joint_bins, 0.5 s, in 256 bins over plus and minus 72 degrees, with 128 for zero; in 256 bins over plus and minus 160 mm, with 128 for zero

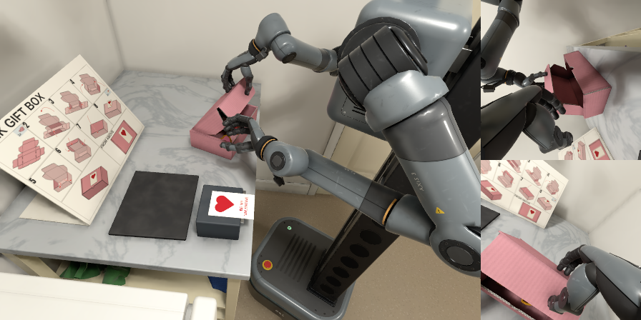R joints 25 30 -51 129 14 -96 58, 453 -20 174, -8 1 -100, 98 17 -8, 51, tips 17 15 124, 27 81 125, 6 83 125, -16 80 121. L joints -57 23 -27 136 -30 3 -43, 357 174 141, 89 26 -36, -33 93 -15, 36, tips 17 -21 124, 26 -73 125, 6 -73 125, -15 -73 121. Torso joints 735. Base. Camera 33 660 646, 35 -61 -71, -84 -55 6

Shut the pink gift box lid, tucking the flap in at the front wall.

109 140 110 130 73 162 144 100 128 132 127 128 124 127 128 126 128 128 128 128 128 128 128 128 128 128 128 95 128 128 128 128 128 128 128 128 128 128 128 128 128 128 128 128
